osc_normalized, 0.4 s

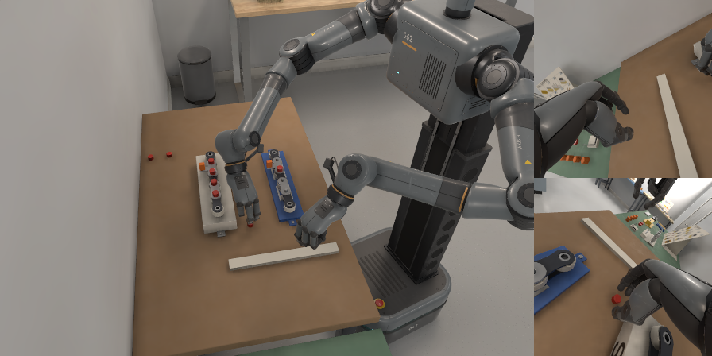R 629 -45 45, 0 -1 -100, 11 99 -1, 31, tips 17 23 124, 26 70 125, 6 70 125, -13 40 67. L 562 201 154, 0 0 -100, -99 -17 0, 13, tips 16 -26 123, 25 -67 125, 6 -44 75, -13 -40 66. Base. Camera 942 764 1012, -30 -66 -69, -90 43 -2

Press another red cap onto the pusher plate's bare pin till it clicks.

[0.040, 0.031, -0.017, -0.005, 0.008, 0.016, 0.36, 0.000, 0.000, 0.000, 0.000, 0.000, 0.000, 0.000, 0.000, 0.000, 0.000, 0.000, 0.000, 0.000, 0.000, 0.000, 0.000, 0.000, 0.000, 0.72, 0.000, 0.000, 0.000, 0.000, 0.000, 0.000, 0.000, 0.000, 0.000, 0.000, 0.000, 0.000, 0.000, 0.000, 0.000]
